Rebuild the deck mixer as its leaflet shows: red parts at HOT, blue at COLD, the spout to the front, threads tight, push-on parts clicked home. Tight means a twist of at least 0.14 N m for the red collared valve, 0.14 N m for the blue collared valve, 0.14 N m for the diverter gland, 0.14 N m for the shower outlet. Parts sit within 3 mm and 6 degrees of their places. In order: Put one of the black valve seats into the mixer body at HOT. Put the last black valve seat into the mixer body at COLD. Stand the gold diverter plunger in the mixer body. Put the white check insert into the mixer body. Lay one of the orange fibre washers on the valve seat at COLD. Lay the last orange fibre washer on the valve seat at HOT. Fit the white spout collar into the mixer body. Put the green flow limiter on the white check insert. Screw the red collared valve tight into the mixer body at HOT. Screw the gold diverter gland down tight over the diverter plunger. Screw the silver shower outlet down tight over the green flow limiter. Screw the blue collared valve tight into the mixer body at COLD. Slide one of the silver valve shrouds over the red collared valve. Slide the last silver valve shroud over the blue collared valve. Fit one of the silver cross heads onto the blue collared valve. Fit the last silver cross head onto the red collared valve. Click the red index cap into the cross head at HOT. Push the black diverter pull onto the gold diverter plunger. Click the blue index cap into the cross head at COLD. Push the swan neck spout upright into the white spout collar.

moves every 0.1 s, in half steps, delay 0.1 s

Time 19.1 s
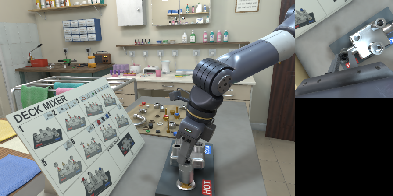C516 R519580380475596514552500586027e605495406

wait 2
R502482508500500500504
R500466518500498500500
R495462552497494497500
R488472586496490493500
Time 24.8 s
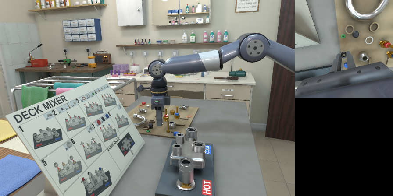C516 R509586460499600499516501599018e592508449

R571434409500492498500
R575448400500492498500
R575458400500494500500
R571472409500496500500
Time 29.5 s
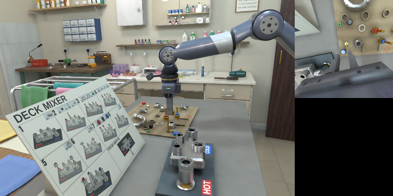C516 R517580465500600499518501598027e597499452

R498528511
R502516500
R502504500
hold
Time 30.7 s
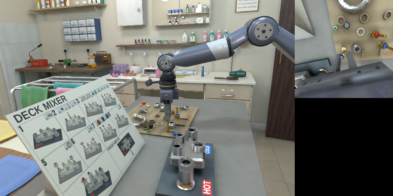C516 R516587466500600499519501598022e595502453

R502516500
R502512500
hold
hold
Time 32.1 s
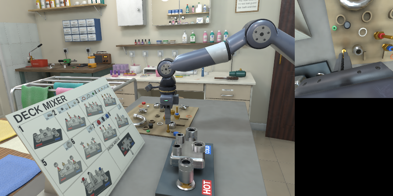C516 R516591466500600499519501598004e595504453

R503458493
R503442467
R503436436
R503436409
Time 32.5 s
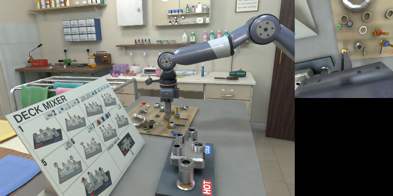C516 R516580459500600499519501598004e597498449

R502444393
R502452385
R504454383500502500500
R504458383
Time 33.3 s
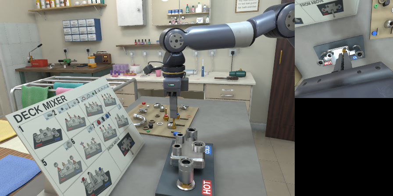C516 R517562408500600500520500598004e599496424

R503500420
R502514453
R502524481
R503516497
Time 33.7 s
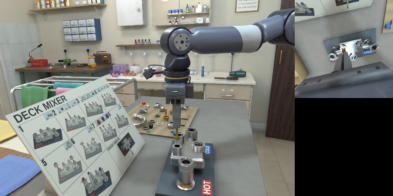C516 R517565397500600500520500598004e598499418

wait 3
R502498502
hold
hold
R503498503
hold
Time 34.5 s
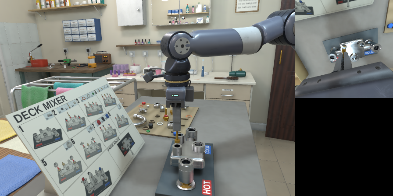C516 R517566396500600500520500598004e598499418

hold
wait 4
R502508502
R502516500
R502516500
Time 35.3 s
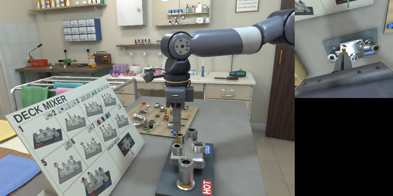C516 R517567397500600500520500598004e598500418

R502512502
hold
R502500502
hold
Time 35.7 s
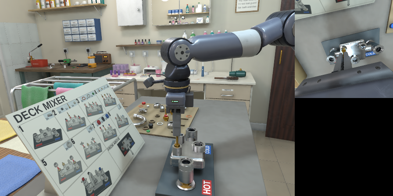C516 R517570396500600500520500598004e598500418

hold
R502508502
R502518502
R502518502
R502514502
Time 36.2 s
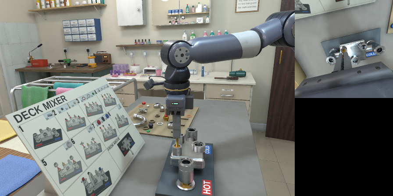C516 R517573397500600500520500598004e597501418

R502512502
R502508502
R502502502
hold
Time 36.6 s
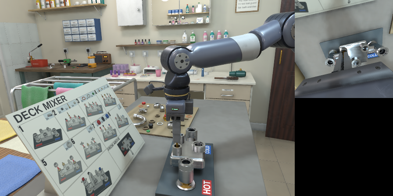C516 R517575397500600499520500598004e597501418

hold
R502498502500500500510
R502498502500500500509
hold
hold
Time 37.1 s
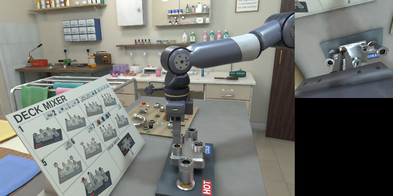C516 R517575397500600499520500598013e597501418

hold
hold
R502476502500500500514
R501450506500502502500
R495420524500502508500
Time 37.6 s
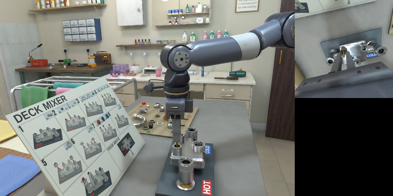C516 R516568397499600500520500598027e598500419

R485408546503502514500
R474420579504504518500
R465448606504504520500
R460478621504504520500
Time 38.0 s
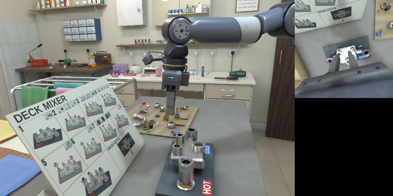C516 R511554413488599502522501597027e601492426

R459502625507504521500
R457518624507504521500
R459528623505504522500
R461538623505504522500
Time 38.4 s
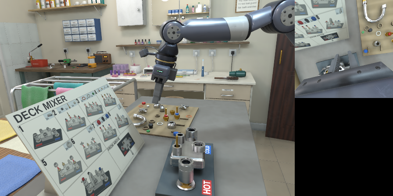C516 R500559443471595507526501597027e601492437

R462540619507504523500
R462544617507504523500
R461548615507504521500
R462552617507506521500
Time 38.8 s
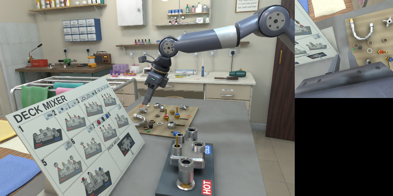C516 R492568465458590511528501596027e598496448

R463554612507506521500
R463554612507504523500
R462556610507504523500
R465556604507504521500
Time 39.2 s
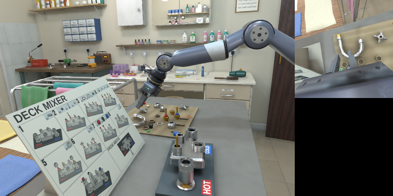C516 R483580490445582517532501595027e594508459

R469552593508504519500
R478538568505502513500
R486526542502502508500
R494510520
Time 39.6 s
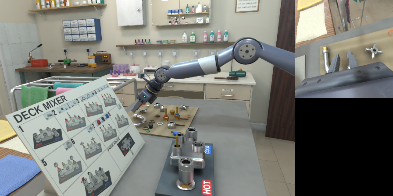C516 R478589506438576521534501594027e591521467

R499502504500500502500
R502498500
hold
hold
hold
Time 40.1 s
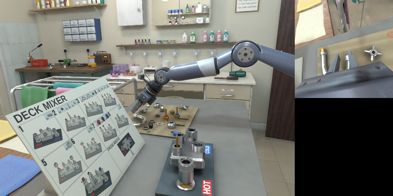C516 R477589506438575521534501594027e591521467

R502498498
R501498496
hold
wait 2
B500497500
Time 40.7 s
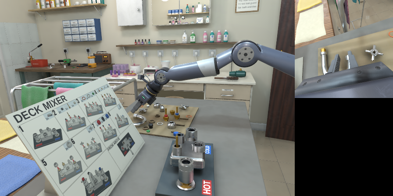C516 R477589506438575521534501594027e591521467

B500486500
B500472500
B500458500
B500449499
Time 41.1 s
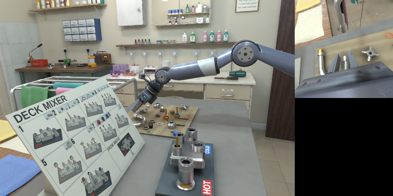C516 R480589514438575522534501594027e595521477

B500444499
B500442500
B500443500
B500449499
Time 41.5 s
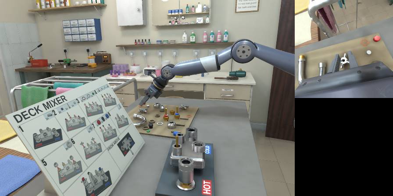C516 R488589537438575522534501594027e603521501

B500460499
B500473500
B500487500
hold
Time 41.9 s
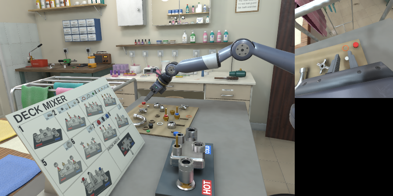C516 R493589552438575521534501594027e607521513

hold
hold
hold
hold
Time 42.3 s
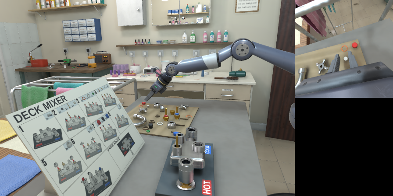C516 R493589552438575522534501594027e607521513

hold
R502498500
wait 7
R502498502
hold
hold
hold
hold
hold
hold
R503512497499500494500
R501528496495500487500
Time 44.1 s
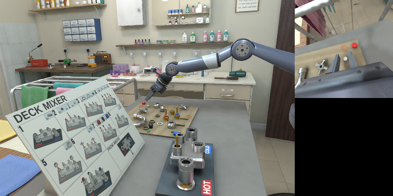C516 R493589552438575522534501594027e606523513

R501534496
R502530500499500496500
R502520500
R502514500
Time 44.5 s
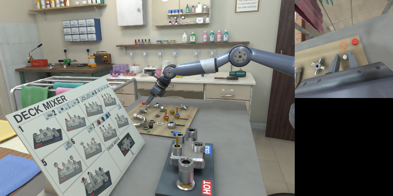C516 R493597552443580520534501594027e605530513

hold
hold
R502498502
hold
R502498500500500500494
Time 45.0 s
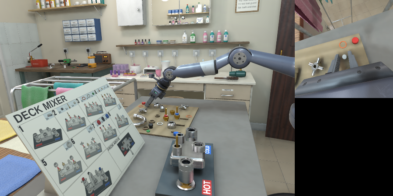C516 R493598552443580520534501594027e605531513

hold
hold
R502498502500500500494
hold
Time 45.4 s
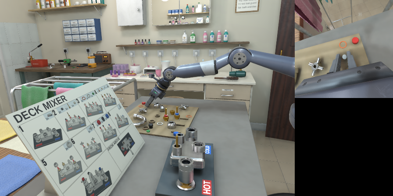C516 R493598552443580520534501594015e605531513

R504498499500500500494
hold
R502498500
hold
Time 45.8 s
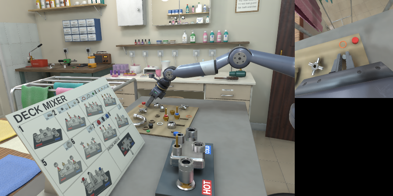C516 R493598551443580520534501594014e605531513

R502498502500500500495
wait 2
R502498500
R502494500
R502478500
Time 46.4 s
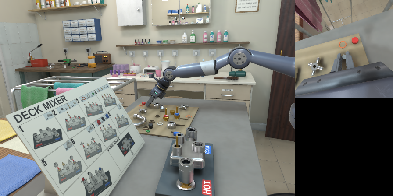C516 R493598552443580520534500594014e605531513

R505456493
R509438465
R515430435
R521434409
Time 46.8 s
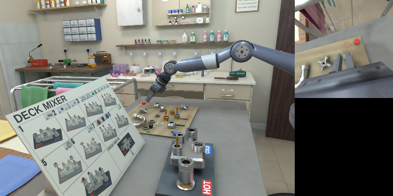C516 R495586544443580520534501594014e607518509

R524446393
R524454384
R524458382
R526464384
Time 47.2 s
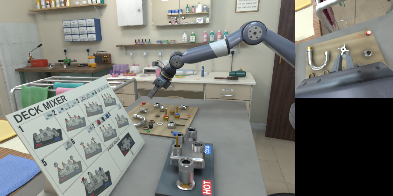C516 R500576520443580520534500594014e612500496

R526468384
R524470382
R525472380498502500500
R525476382
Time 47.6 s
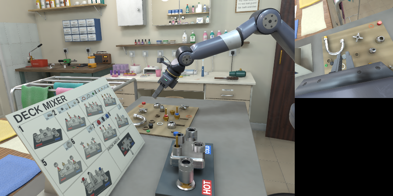C516 R506569490443580520535501594014e617491483

R525476382
R525480382
R527482380
R527484378
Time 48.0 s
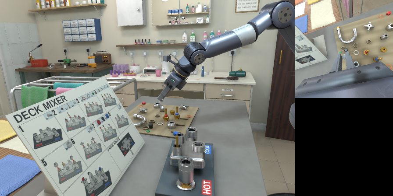C516 R510565467443580520535501594014e621488470

R525484380
R525488380
R527494380500500500500
R525502380
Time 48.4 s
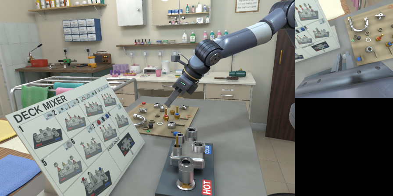C516 R516563437444580521535501594014e623490458

R525508382
R523520397
R519528418
R510534453
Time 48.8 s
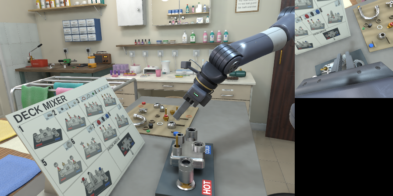C516 R520568417444580521535500594014e623496446

R504532483
R503522497
hold
hold
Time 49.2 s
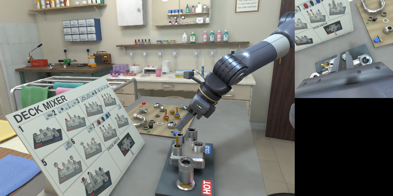C516 R521573415444580521535500594014e623499444

hold
hold
hold
R501496504
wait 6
R502510500
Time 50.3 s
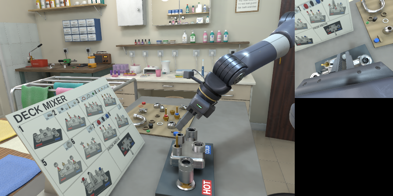C516 R520572415444580521535501594014e623499444

R502522500
R502522502
R502514502
R502506502
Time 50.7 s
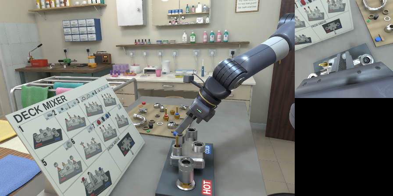C516 R520576415444580521535501594014e622501444

hold
hold
R500498502500500500510
R500498502500500500509
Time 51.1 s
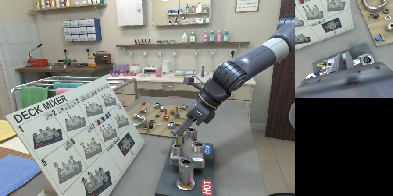C516 R520577415444580521535500594017e622501444

R502498502
hold
hold
hold
R503480505500500500515
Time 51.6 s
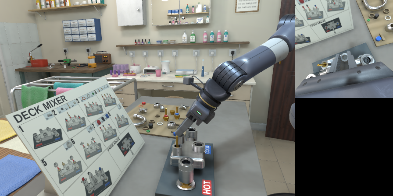C516 R520577415444580521535500594023e622501444

R506466517500502498500
R515464548496502491500
R524474581495502485500
R529484606492502481500
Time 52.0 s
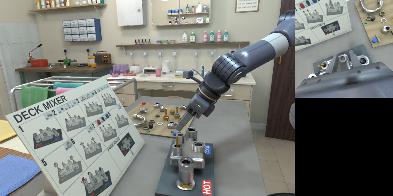C516 R522571422448583520536500593038e624493450

R533496616491502479500
R534504618491502479500
R533508616491504477500
R534512619491504477500
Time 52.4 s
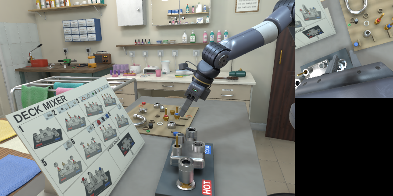C516 R530571450463592514538501593038e626484464

R534516618491502479500
R534518618493502479500
R533520616493502477500
R535526613491502477500
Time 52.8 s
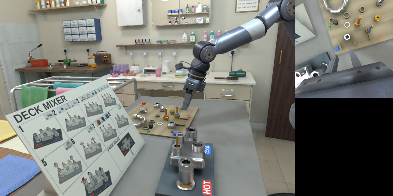C516 R535575472476597510539500592038e625482478

R535530615491504479500
R533534614491504479500
R532538608491502479500
R528544590492502483500
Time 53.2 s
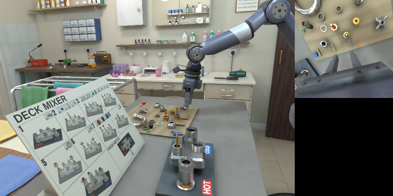C516 R542582497492600503541501591038e622486491

R521546567495502489500
R512542536499500494500
R507536513
R502520502500500500500
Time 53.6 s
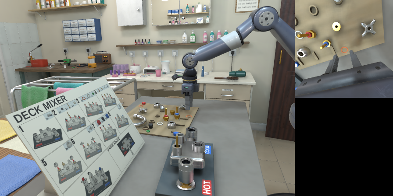C516 R546592509500600499541501591038e618492496

hold
hold
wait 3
R502498500
hold
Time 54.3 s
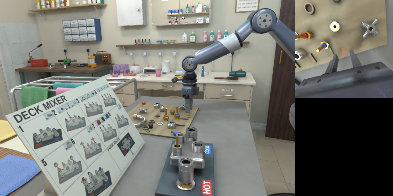C516 R545594508500600499542501591038e618492497

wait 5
R504512499
R504524499
R502526500
R502522502
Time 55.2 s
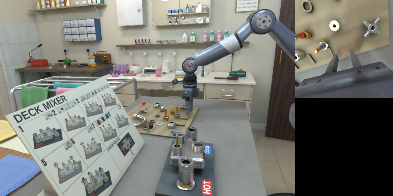C516 R546597508500600499542501591038e616494497

R502516502
R502510502
hold
hold
